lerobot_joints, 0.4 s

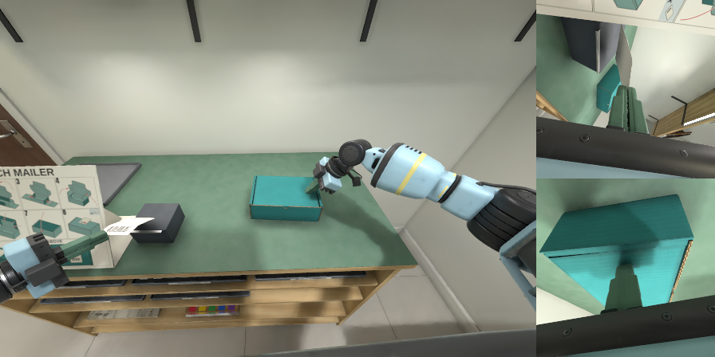R joints 89 41 -78 81 93 -64 -51, 591 -188 973, 20 45 -87, -98 11 -17, 0. L joints 85 102 -101 123 25 17 -34, 405 380 1034, 77 -58 -27, 32 -3 95, 0. Torso joints 487. Base. Head -4 40. Camera 137 -6 1420, 76 -6 -64, -7 -100 0
{"right_j1.pos": 89.4, "right_j2.pos": 41.2, "right_j3.pos": -78.3, "right_j4.pos": 80.9, "right_j5.pos": 92.8, "right_j6.pos": -63.6, "right_j7.pos": -50.9, "right_grip.pos": 0, "left_j1.pos": 85.4, "left_j2.pos": 102.3, "left_j3.pos": -101.0, "left_j4.pos": 123.2, "left_j5.pos": 25.4, "left_j6.pos": 16.9, "left_j7.pos": -34.3, "left_grip.pos": 0, "t1.pos": 487.0, "forward.pos": 0.0, "left.pos": 0.0, "turn_left.pos": 0.0, "pan.pos": -4.1, "tilt.pos": 40.0}

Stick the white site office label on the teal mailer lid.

{"right_j1.pos": 89.2, "right_j2.pos": 41.0, "right_j3.pos": -78.6, "right_j4.pos": 80.5, "right_j5.pos": 92.6, "right_j6.pos": -63.5, "right_j7.pos": -51.0, "right_grip.pos": 0, "left_j1.pos": 81.8, "left_j2.pos": 105.5, "left_j3.pos": -96.3, "left_j4.pos": 124.4, "left_j5.pos": 21.2, "left_j6.pos": 18.7, "left_j7.pos": -28.9, "left_grip.pos": 0, "t1.pos": 486.6, "forward.pos": 0.0, "left.pos": 0.0, "turn_left.pos": 0.0, "pan.pos": -4.3, "tilt.pos": 40.1}
